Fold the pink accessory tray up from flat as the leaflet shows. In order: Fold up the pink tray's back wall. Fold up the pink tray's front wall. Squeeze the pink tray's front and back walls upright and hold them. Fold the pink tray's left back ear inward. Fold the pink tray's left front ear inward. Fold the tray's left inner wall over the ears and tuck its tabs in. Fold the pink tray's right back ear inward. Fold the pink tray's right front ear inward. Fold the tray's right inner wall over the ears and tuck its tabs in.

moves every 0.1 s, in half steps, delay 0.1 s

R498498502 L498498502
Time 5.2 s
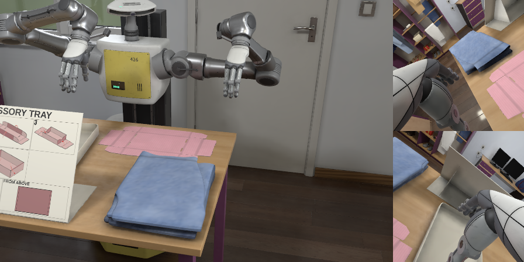C524 R399619611500600500477500403104t509490633i525612635m507613635r489613631e323583665 L531622613500600500523500597104t509510633i525388635m507387635r489387631e577629691

R498494502 L498494502
R498486504e502488498 L498484502e500486500
R498472504e502474498 L498470504e500472500
R498458504e502462498 L498458504e500460500
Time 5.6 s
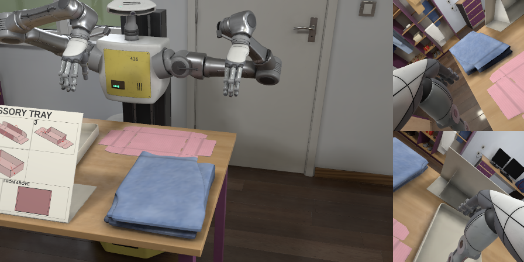C524 R399616611500600500477500403104t509490633i525612635m507613635r489613631e324580665 L531618613500600500523500597104t509510633i525388635m507387635r489387631e577626691

R498450502e504456498 L498450504e500452498
R498444502e504452500 L500442502e500446498
R498448502e504456498 L500446502e500450498
R498454504e502460498 L498454504e500456500
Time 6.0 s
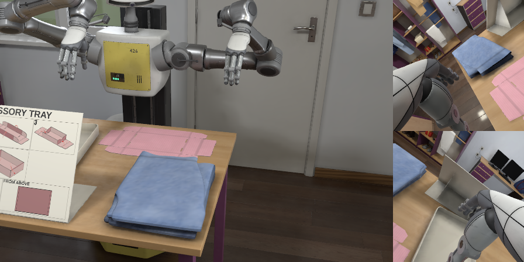C524 R399605611500600500477500403104t509490633i525612635m507613635r489613631e324570665 L531608613500600500523500597104t509510633i525388635m506387635r489387631e577615691

R500460502e502462498 L498460504e500460502
R498462502e502464498 L498462502e500462500
R498460502e502464498 L498460502e500460500
R498460502e502464498 L498460502e500460500
